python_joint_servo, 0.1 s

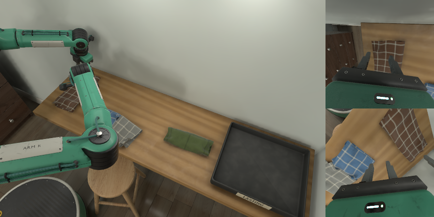R joints 76 42 -90 100 -102 68 84, 612 -156 110, 14 22 -96, 41 87 26, 37. L joints 79 -1 -93 40 75 -92 42, 745 49 90, -4 27 -96, -1 -96 -27, 56. Torso joints 733. Base. Camera 234 -809 927, 50 33 -80, 55 -83 0
right.servo_j([1.334, 0.739, -1.563, 1.754, -1.781, 1.186, 1.473])
right.gripper.move(0.037)
left.servo_j([1.386, -0.019, -1.625, 0.700, 1.309, -1.605, 0.740])
left.gripper.move(0.056)
torso.move(0.733)
base.move(0.000, 0.000, 0.000)

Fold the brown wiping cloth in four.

right.servo_j([1.335, 0.735, -1.562, 1.749, -1.783, 1.188, 1.487])
left.servo_j([1.385, -0.009, -1.623, 0.717, 1.308, -1.598, 0.730])
